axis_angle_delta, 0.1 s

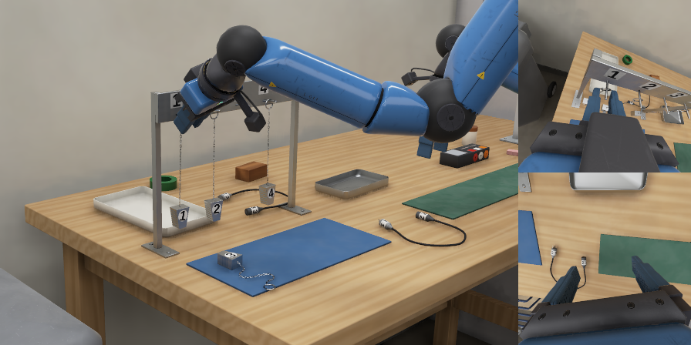R 454 -4 131, 6 11 -99, 29 -95 -9, 94. L 573 548 243, 76 -13 -63, 3 -97 24, 19. Camera -472 1335 542, 71 -65 -29, -67 -74 2

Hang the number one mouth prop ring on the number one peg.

right position: 0.0 0.0 0.0
left position: 0.0 0.0 0.0; rotation: -0.04 -1.00 -0.05 0.1; gripper: 4.6
